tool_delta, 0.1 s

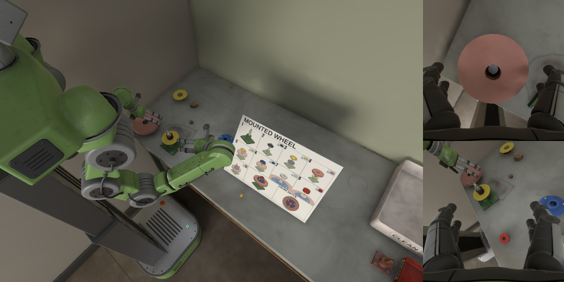R -137 828 567, -47 62 63, 88 33 33, 126, tips 18 -74 147, 18 74 147, -18 74 147, -18 -74 147. L -446 946 814, 5 97 25, 98 0 -19, 126, tips 18 91 136, 18 -90 136, -18 -91 136, -18 90 136. Base. Camera 1017, -7 82 57, 100 8 0

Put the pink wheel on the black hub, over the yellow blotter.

R500500500 L495500520500500500500t500500500i500500500m500501500r500500500 B500500500
